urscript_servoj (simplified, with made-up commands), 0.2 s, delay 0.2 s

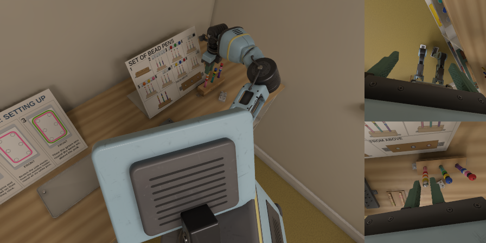R joints 81 136 -78 78 -56 78 157, 62 -778 942, 1 -1 -100, -58 -82 0, 22. L joints 151 38 -78 124 125 -100 92, 340 135 1044, 0 0 -100, 0 -100 0, 110. Torso joints 309. Base. Camera 217 66 1741, -4 -55 -83, -100 -5 8
right: servoj([1.4110, 2.3724, -1.3646, 1.3577, -0.9851, 1.3625, 2.7402])
right: rq_move(205)
left: servoj([2.6436, 0.6682, -1.3605, 2.1667, 2.1889, -1.7517, 1.5993])
left: rq_move(0)
set_torso([0.309])
set_base([0.000, 0.000, 0.0000])

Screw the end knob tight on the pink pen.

right: servoj([1.4765, 2.3622, -1.3456, 1.3529, -1.0465, 1.4106, 2.3818])
left: servoj([2.6471, 0.6671, -1.3585, 2.1646, 2.1919, -1.7539, 1.5999])
set_torso([0.308])
